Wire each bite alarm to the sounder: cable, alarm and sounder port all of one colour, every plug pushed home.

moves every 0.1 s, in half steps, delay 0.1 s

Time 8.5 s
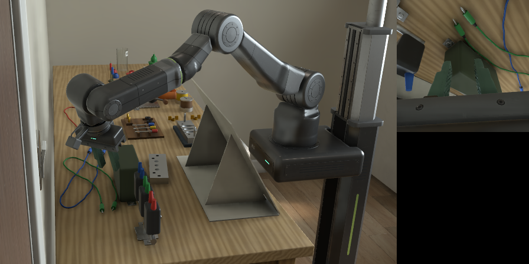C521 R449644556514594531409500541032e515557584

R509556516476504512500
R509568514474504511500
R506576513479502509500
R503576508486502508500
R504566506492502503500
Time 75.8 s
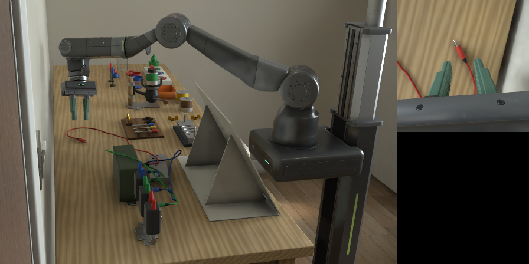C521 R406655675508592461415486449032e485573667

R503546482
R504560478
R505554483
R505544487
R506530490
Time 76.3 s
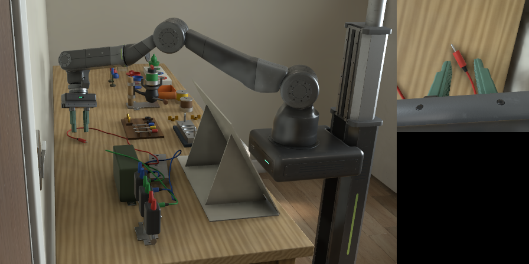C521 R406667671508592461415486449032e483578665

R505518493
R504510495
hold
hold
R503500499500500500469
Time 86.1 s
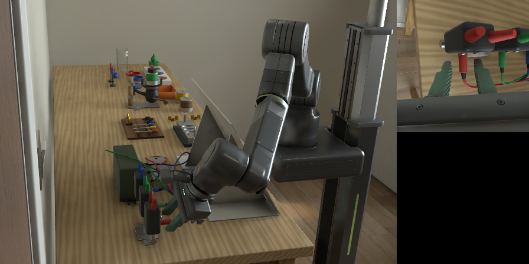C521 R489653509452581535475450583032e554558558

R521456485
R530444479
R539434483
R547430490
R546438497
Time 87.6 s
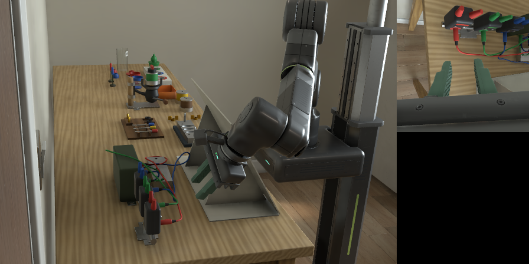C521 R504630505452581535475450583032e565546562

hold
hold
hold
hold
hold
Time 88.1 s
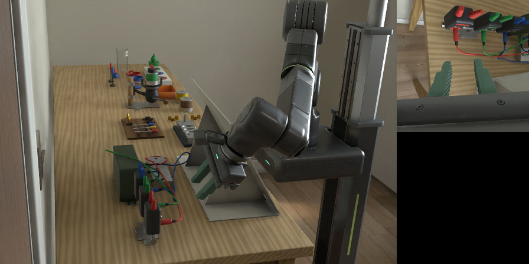C521 R504630505452581535475450583032e565546562

done
